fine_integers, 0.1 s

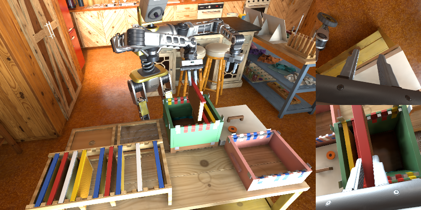R 460 20 329, 51 -20 -84, -37 -93 0, 18. L 350 438 241, -1 1 -100, 92 39 0, 36. Base. Camera 1086 -512 821, -70 36 -62, 48 88 -4
46009,2023,32920,28627,-5418,8500,1775,35004,43839,24118,-17302,-26077,-103,3598,0,0,0

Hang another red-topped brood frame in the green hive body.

45927,1953,28416,28646,-5465,8600,0,35003,43847,24116,-17303,-26079,-104,3598,0,-3,-2
